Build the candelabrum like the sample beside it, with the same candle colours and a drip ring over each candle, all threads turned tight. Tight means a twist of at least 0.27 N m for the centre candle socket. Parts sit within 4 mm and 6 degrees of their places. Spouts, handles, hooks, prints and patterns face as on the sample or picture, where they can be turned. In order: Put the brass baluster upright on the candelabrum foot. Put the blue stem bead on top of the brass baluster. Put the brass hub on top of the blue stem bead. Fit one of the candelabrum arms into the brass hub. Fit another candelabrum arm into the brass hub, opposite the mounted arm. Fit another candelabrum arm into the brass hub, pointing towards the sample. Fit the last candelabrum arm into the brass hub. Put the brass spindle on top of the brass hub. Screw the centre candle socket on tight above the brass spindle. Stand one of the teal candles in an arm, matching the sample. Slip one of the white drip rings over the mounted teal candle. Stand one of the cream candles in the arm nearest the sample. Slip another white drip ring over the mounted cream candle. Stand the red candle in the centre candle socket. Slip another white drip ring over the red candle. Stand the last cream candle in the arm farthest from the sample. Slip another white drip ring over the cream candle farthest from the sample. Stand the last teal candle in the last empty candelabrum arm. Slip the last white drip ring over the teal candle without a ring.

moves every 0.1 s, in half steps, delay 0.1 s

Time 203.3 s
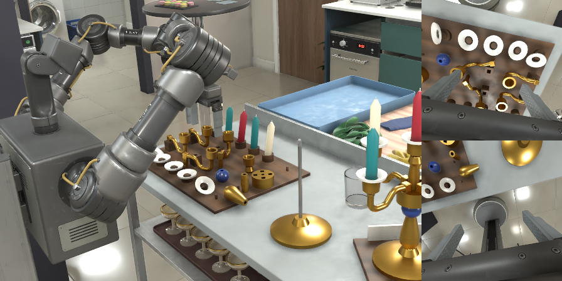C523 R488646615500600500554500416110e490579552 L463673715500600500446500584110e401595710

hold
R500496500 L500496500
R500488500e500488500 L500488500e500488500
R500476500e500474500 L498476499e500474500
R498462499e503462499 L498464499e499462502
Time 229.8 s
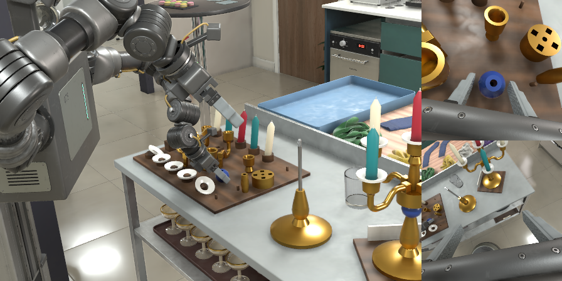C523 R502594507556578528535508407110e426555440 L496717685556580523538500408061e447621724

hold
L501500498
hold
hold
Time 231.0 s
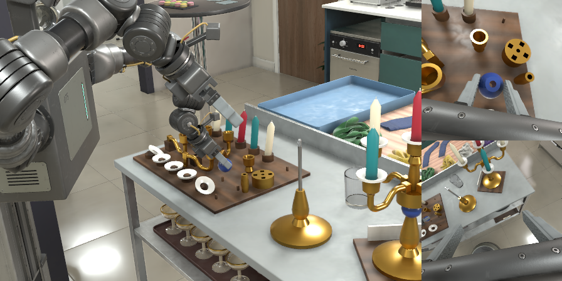C523 R502594507556578528535508407110e426556440 L501700678557580520535499406043e455613720

L550428426502510501500e581434423
L548428427500510500500e570420423
L548426427500510500500e554420429
L545430428499510502500e540418431
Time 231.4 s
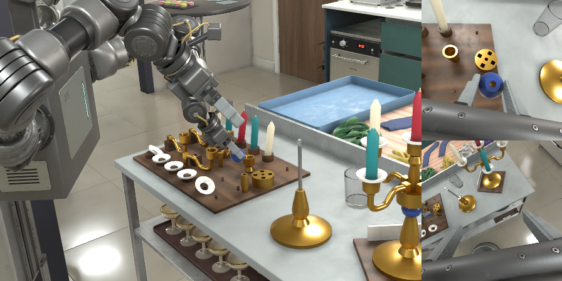C523 R502595507556578528535508407110e427555440 L511686662558580517528500404043e472600705

L548426427500512500500e530420436
L545430428500512500500e522436444
L548428427500512500500e516446448
L548428427500510500500
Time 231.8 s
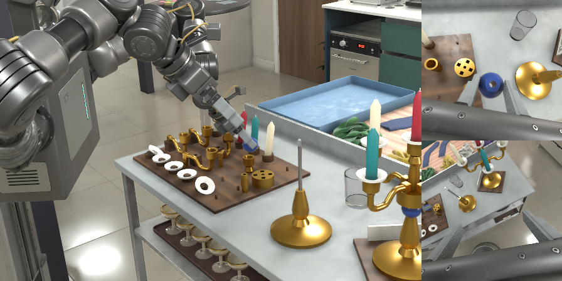C523 R502594507556578528535508407110e426555440 L521671647559580512520500402043e478585692

L545430428500510500500e508442446
L545430428499512497500e503436444
L548426427499512497500e500442446
L547430429500510500500
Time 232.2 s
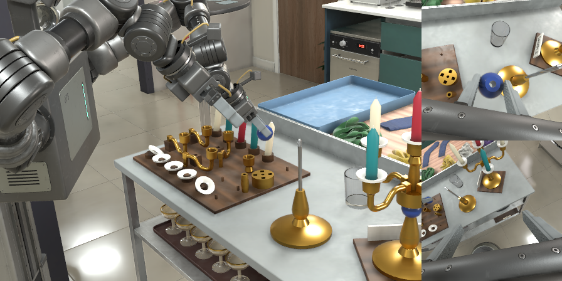C523 R502594507556578528535508407110e426555440 L531656632560580507512500401043e480572680

L548436427500510500500
L553450418501512498500
L556468415501512498500
L555486417499510497500
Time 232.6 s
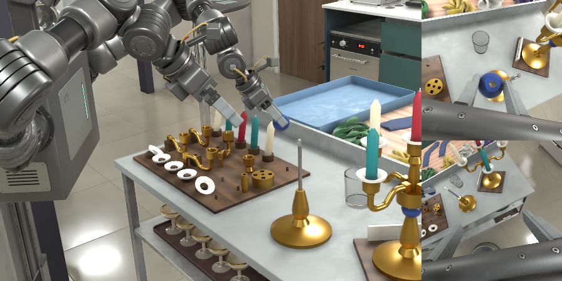C523 R502594507556578528535508407110e426555440 L541644616560580503504501400043e482566669

L548498427499510497500
L531516453
L515526479
L503520497
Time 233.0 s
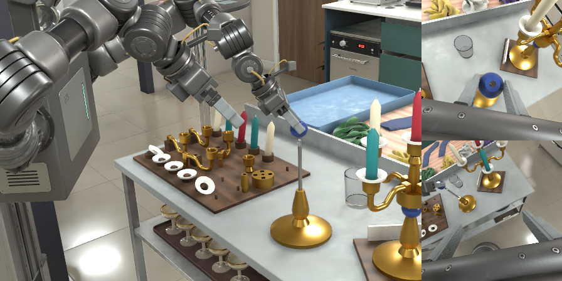C523 R502594506556578528535508407110e426555440 L550645602561579500499500400043e486568656

hold
hold
hold
hold
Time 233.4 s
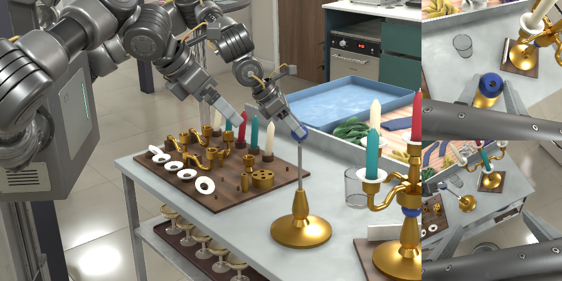C523 R502594507556578528535508407110e426555440 L550646603561579499499500400043e486570655

L501500498496500499500
L500500500492500498500
L500502500
L500508500
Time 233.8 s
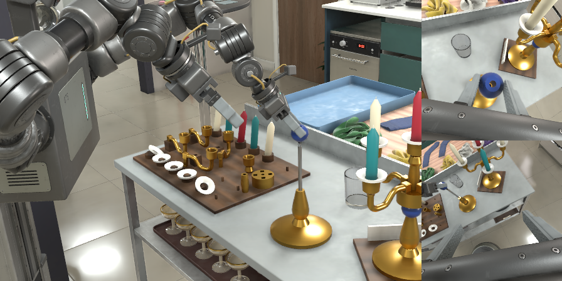C523 R502594507556578528535508407110e426556440 L550646602562579497499497400043e486571657

L500514500
L499514497
hold
hold
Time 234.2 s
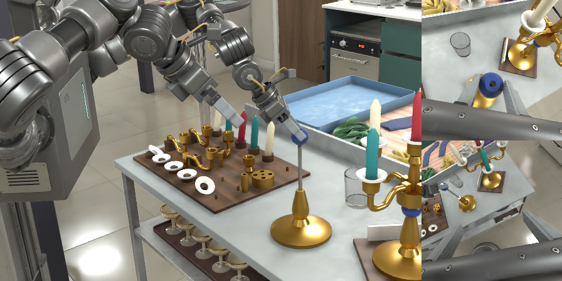C523 R502594507556578528535508407110e426556440 L550649602562579497499497400043e487572657

L500500500
hold
hold
L500524500
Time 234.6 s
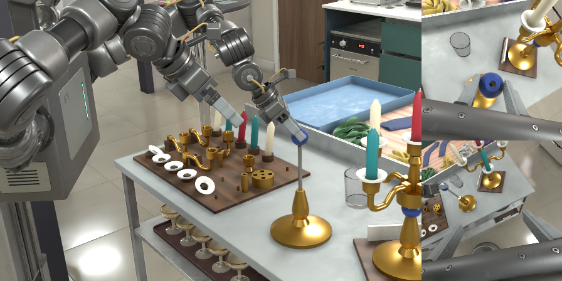C523 R502594507556578528535508407110e426556440 L550649602562579497499497400043e487572657

L500550500
L500572500
L500606500498502506500
L506628500
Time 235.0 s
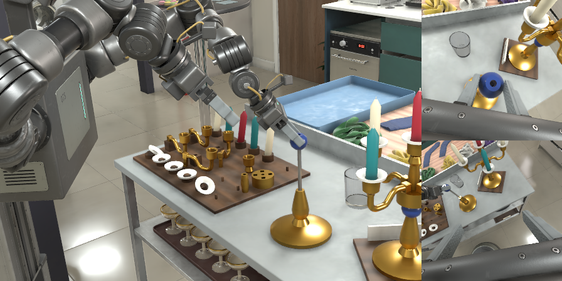C523 R500594507557578528535508407110e427555440 L549657602564577497499497400043e488576657

L503600499
L501578498
L500568500
L500552500
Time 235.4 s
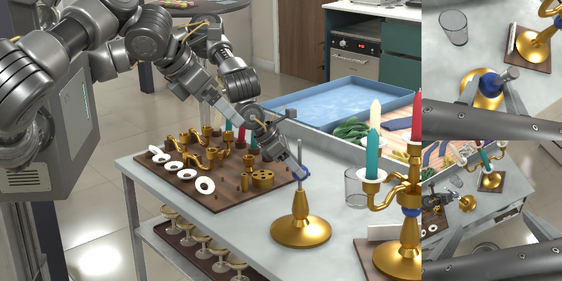C523 R502594507556578528535508407110e426556440 L550677602562579496498496400043e492591657

L502538501
L503518499
hold
hold
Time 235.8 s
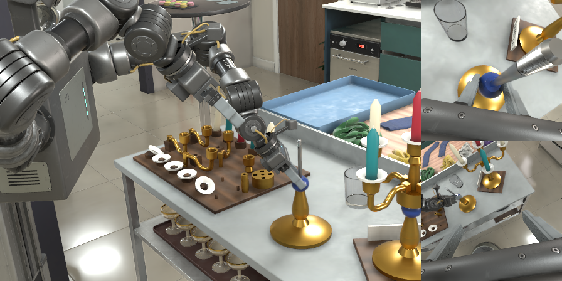C523 R502594507556578528535508407110e426555440 L550684602561579496498496400043e493597656

hold
hold
L500500500500500500518
hold
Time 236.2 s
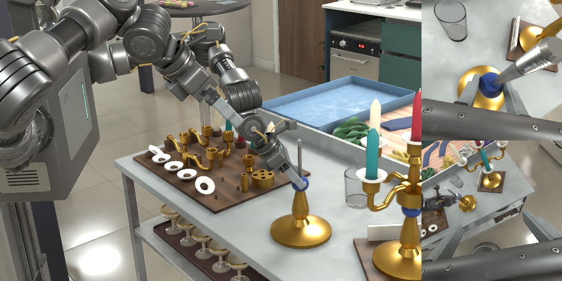C523 R502594507556578528535508407110e426556440 L550684602561579496498496400043e493597656

L500500500
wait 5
L499500502
hold
hold
hold
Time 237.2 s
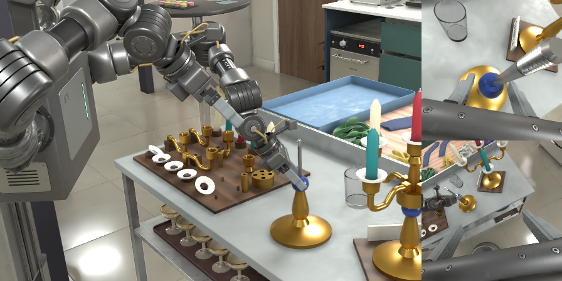C523 R502594507556578528535508407110e426556440 L550684602561579496498496400061e493597656

L483478501e497476501
L465458504500498500500
L450448514499492504500
L443454522498484508500
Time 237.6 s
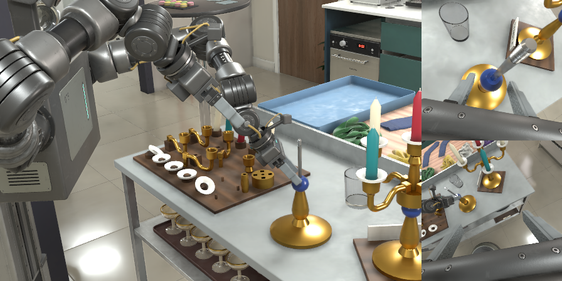C523 R502594507556578528535508407110e426555440 L546679603561579497500496400061e492592657

L448470532495474511500
L454490540493466515520
L463504543493462517500
L467508544493462515500e497490503
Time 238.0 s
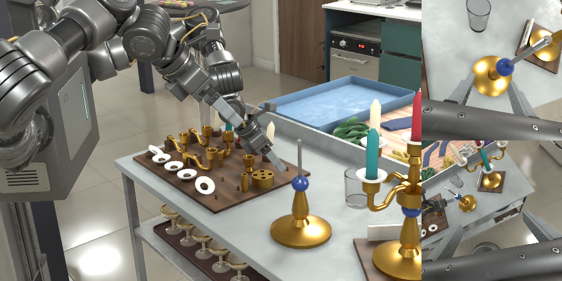C523 R502594507556578528535508407110e426556440 L535673610555584504519493402061e491586660

L473512546496462513500e496480499
L479514548496462513500e497482497
L485518548496460511500e499498502
L491522550498460512500e501508504
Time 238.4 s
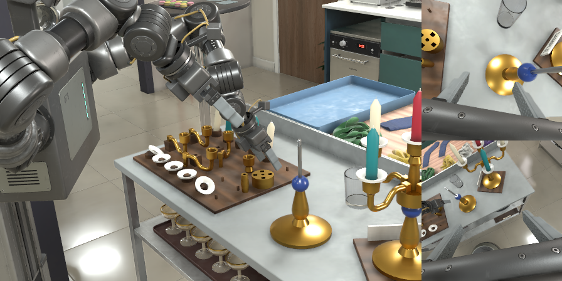C523 R502594507556578528535508407110e426555440 L530676620544589514546492412081e490584660

L497526549499460510500e501502498
L501526551500460508500e500496492
L499524550501462509500e503510499
L499524550502462507500e503518503
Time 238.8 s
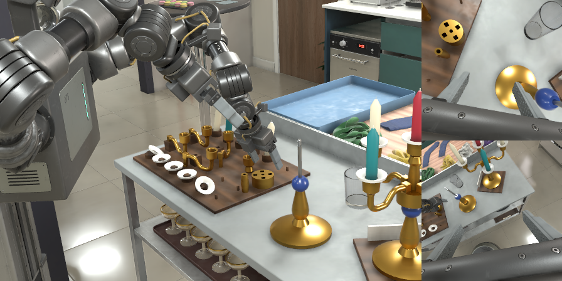C523 R502594507556578528535508407110e426556440 L529681630532591525570495429081e490584660

L497526549502460507500
L499526550505460506500
L501524551505460504500
L499526550505460504500
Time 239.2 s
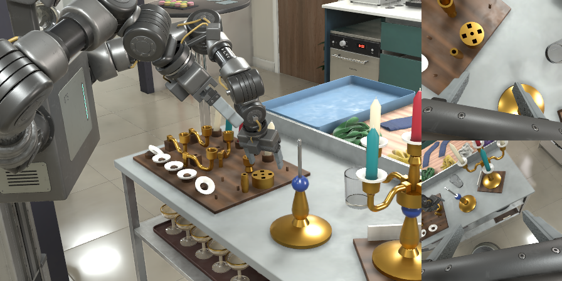C523 R502594507556578528535508407110e426556440 L529686640519592534587500451081e491589660

L499526550507462504500e504516487
L497524549510462503500e505512476
L499522550510462501500
L500524548511462499500
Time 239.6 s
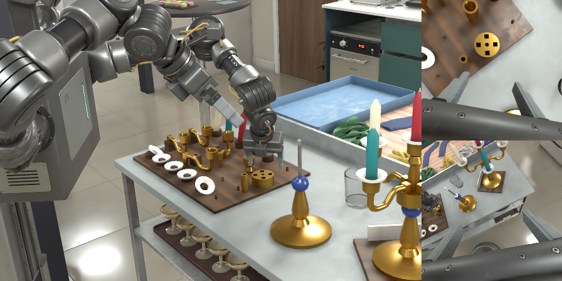C523 R502594507556578528535508407110e426556440 L529692651506590543597504478081e492593658

L500524548511462499500
L499524550513462500500
L499524550515462500500
L500524548515464498500
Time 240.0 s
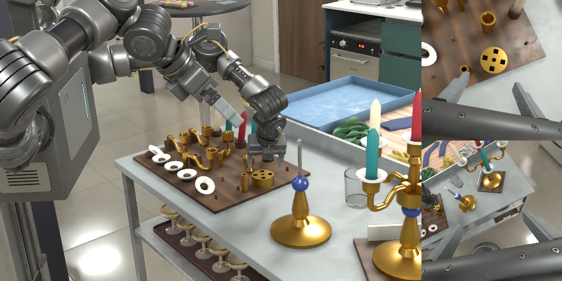C523 R502594507556578528535508407110e426556440 L529697661493586550600505506081e493601655

L500526548516464497500
L498528547516466497500
L497534537511476497500
L496536526507488498500
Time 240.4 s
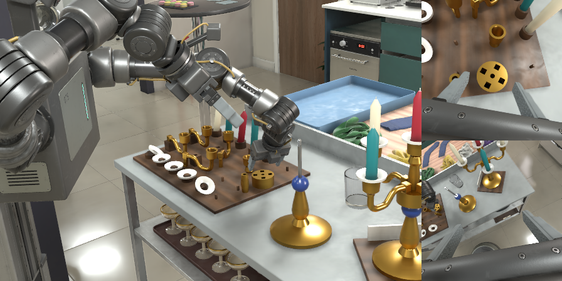C523 R502594507556578528535508407110e426556440 L529703671481581555595501531081e493613648

L498526514504496499500
hold
L500500500500500500500
hold
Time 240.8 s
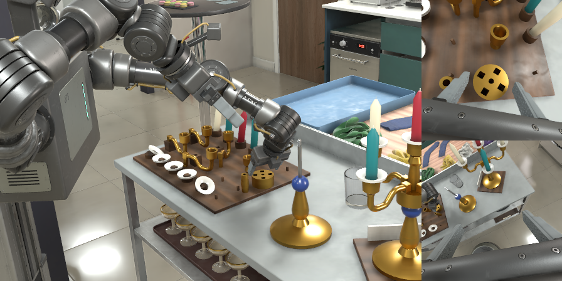C523 R502594507556578528535508407110e426556440 L528707674479580557594500534081e492621645

hold
L499514504
L498530508
L497538510
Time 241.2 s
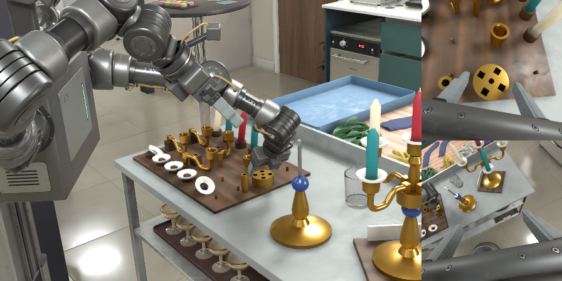C523 R502594507556578528535508407110e426556440 L528709674479580556594500534081e492621645

L498536508
L498530508
L498522506
hold
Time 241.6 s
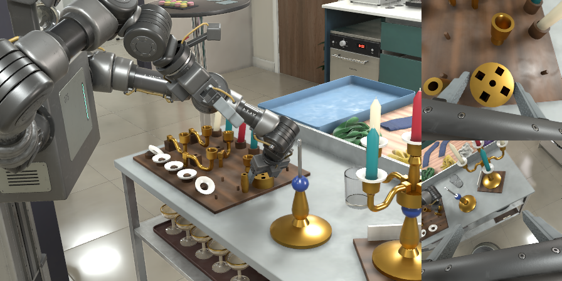C523 R502594507556578528535508407110e426556440 L528716676479580557594500535081e491629643

hold
L500500500
L500500500500500500486
hold
hold
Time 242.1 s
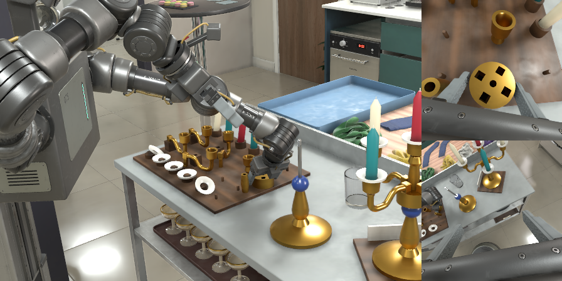C523 R502594507556578528535508407110e426556440 L528717676479580556594500534081e490631642

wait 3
L500500500500500500495
hold
hold
L499478502500500500504
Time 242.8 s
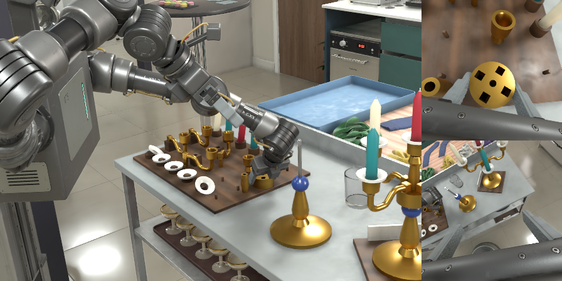C523 R502594507556578528535508407110e426556440 L528717676479580557594500534072e490631642

L500454500
L502432501500504500500e515414540
L499418497498510499500e514406550
Re500496500 L499404496496518499500e505392556
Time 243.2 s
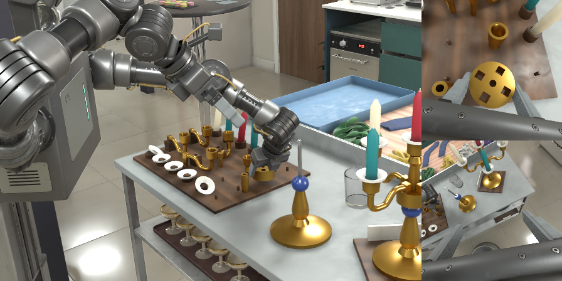C523 R502594507556578528535508407110e426556440 L528708676481580557595500532072e492621647

Re499498502 L506394487494526498500e501380542
L510400468496532501500e497392518
L518406443496532501500e494404486
L521418425496532501500e494416458
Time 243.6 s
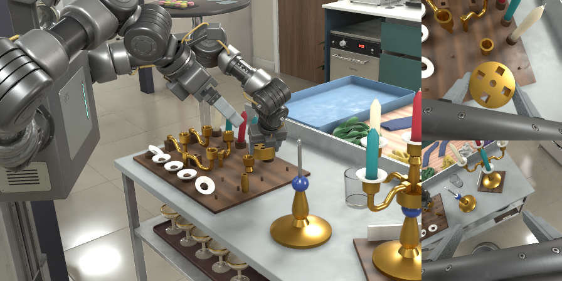C523 R502594507556578528535508407110e426555440 L530688671492582556599500513072e493598656

L524424415498532499500e491426449
L523428413498530499500e490442451
L522430415498530499500e490450453
L522430417501532498500e486450450
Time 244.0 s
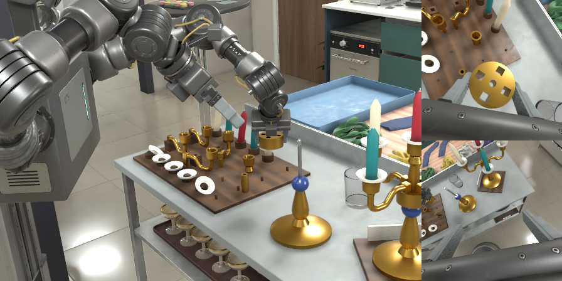C523 R502594506556578528535508407110e426555440 L535673654505584555600501490072e491583648

L523430419501532498500e484450445
L524430415501532498500
L525428414503530499500
L523428413503530497500
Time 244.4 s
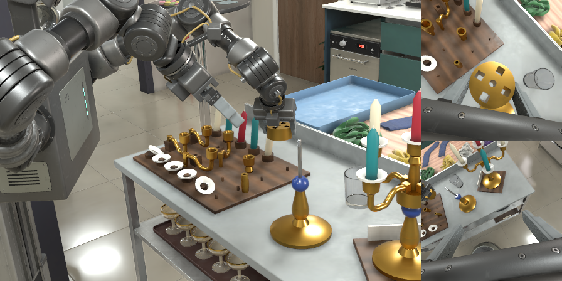C523 R502594507556578528535508407110e426555440 L540659637518583552595500468072e488573637

L523430413503532497500
L526438410505532497500
L527450408505532497500
L524472409505528497500
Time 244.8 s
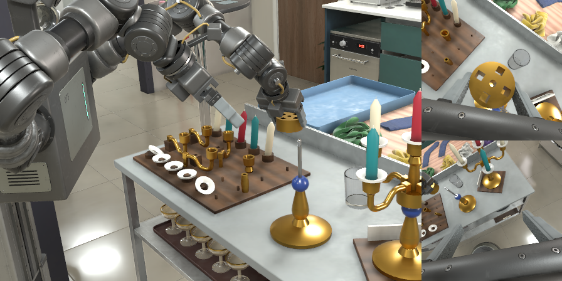C523 R502594507556578528535508407110e426555440 L546645616532581548583500445072e482566620

L521490419506524495500
L513512445505516497500
L506522473503508499500
L502518494
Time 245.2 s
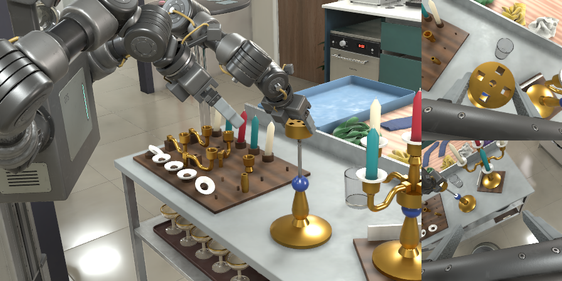C523 R502594506556578528535508407110e426555440 L550646603539579546576501435072e481571611

hold
L497496503
hold
hold
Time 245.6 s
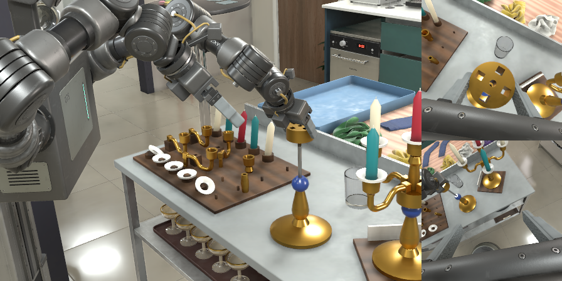C523 R502594507556578528535508407110e426555440 L550647604539580546576500435072e481571611

hold
hold
hold
L496494501
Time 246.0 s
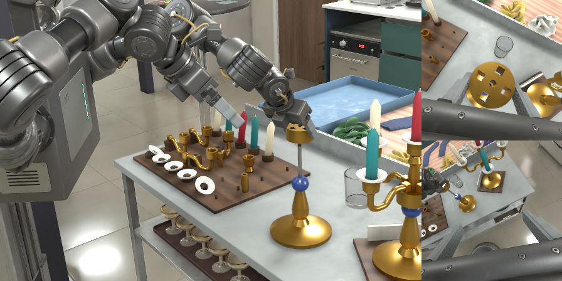C523 R502594507556578528535508407110e426555440 L550647603539580546576500435072e481571611

L496494499
hold
hold
hold
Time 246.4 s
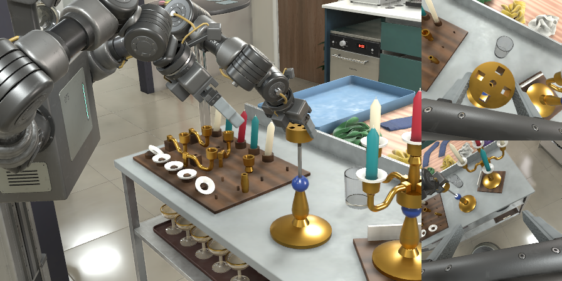C523 R502594507556578528535508407110e426555440 L550647603539580546576500435072e481571610

L497498501501500498500
hold
L497500501501500498500
L498502499
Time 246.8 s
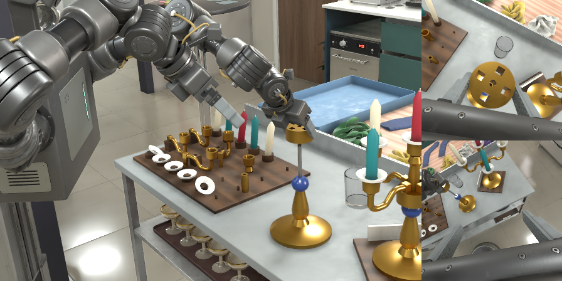C523 R502594507556578528535508407110e426555440 L550648603540579546576500435072e481571611

L498504499
L498504499
L498502499
hold
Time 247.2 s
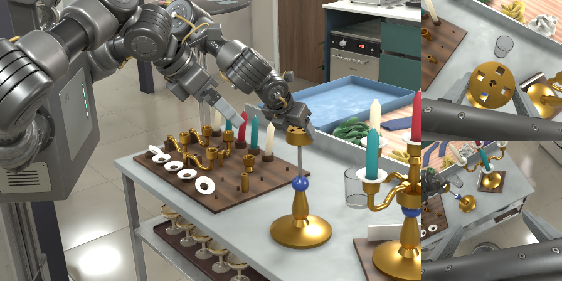C523 R502594507556578528535508407110e426555440 L550649603540579546576500435072e481572611

hold
hold
hold
L498522499
L498548499
